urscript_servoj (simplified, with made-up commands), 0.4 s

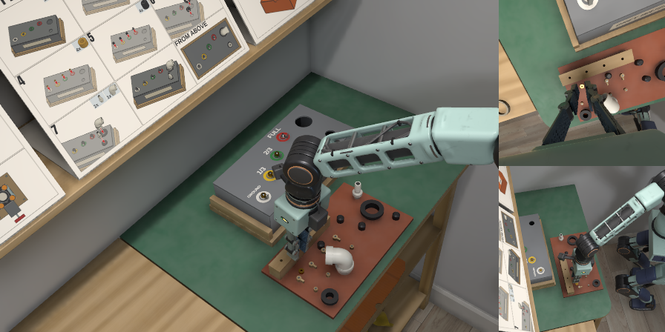R joints -45 28 -7 91 0 55 24, 457 345 887, 11 3 -99, 26 -97 0, 17. Torso joints 228. Base. Camera -160 704 1871, 64 -28 -71, -49 -87 -10
servoj([-0.7938, 0.4864, -0.1179, 1.5958, 0.0054, 0.9582, 0.4242])
rq_move(224)
set_torso([0.228])
set_base([0.000, 0.000, 0.0000])

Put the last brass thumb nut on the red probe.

servoj([-0.7966, 0.5324, -0.1095, 1.6370, 0.0142, 0.8840, 0.4414])
